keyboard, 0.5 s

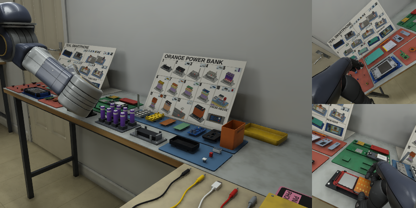R -315 357 1092, -27 92 29, 64 -5 77, 23, tips 17 20 107, 17 72 108, 6 45 64, -10 42 58, -22 41 52. L -773 148 1336, 0 100 0, -64 0 -76, 96, tips 15 12 123, 21 -106 124, 4 -106 125, -13 -107 122, -28 -104 102. Base. Camera 385, 1 29 96, 100 -3 0

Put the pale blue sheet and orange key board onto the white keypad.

R> f3 x15
